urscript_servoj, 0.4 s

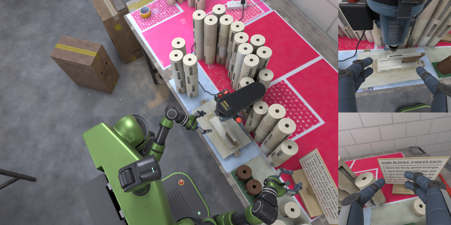R joints 12 10 141 42 -88 87, 587 -248 1147, 89 -15 -43, -17 -99 0, 40, tips 0 -29 145, 12 28 147, -12 28 147. L joints 30 -15 137 65 -105 57, 452 242 964, 76 -16 -63, -21 -98 0, 91, tips 0 55 145, 12 -53 147, -12 -53 146. Torso joints 582. Base. Camera 153 -191 2319, 10 41 -91, 86 -49 -13
servoj([0.2115, 0.1717, 2.4641, 0.7380, -1.5327, 1.5112]) # right
rq_move(175) # right
set_thumb([0.000, -0.029, 0.145]) # right
set_index([0.012, 0.028, 0.147]) # right
set_middle([-0.012, 0.028, 0.147]) # right
servoj([0.5272, -0.2547, 2.3979, 1.1290, -1.8310, 0.9943]) # left
rq_move(70) # left
set_thumb([0.000, 0.055, 0.145]) # left
set_index([0.012, -0.053, 0.147]) # left
set_middle([-0.012, -0.053, 0.146]) # left
set_torso([0.582])
set_base([0.000, 0.000, 0.0000])

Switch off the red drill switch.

servoj([0.2112, 0.1716, 2.4647, 0.7371, -1.5330, 1.5115]) # right
servoj([0.7837, -0.1014, 2.3062, 1.2818, -1.8686, 0.9362]) # left
set_index([0.012, -0.054, 0.147]) # left
set_middle([-0.012, -0.054, 0.146]) # left
set_base([0.000, 0.000, -0.0005])
